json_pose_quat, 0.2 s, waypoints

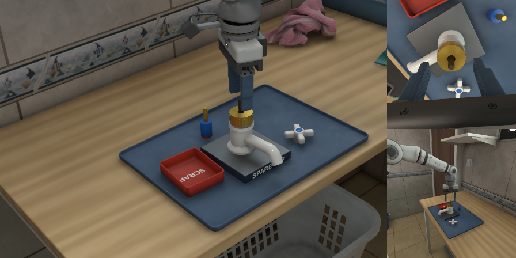R 633 -147 138, 0 0 -100, 66 -75 0, 57. Camera 247 750 698, 40 -74 -54, -89 -45 -6
{"arm": {"position": [0.633, -0.147, 0.138], "rotation": [0.002, 0.936, 0.352, 0.001], "gripper": 0.057}}

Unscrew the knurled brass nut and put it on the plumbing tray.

{"arm": {"position": [0.633, -0.147, 0.110]}}
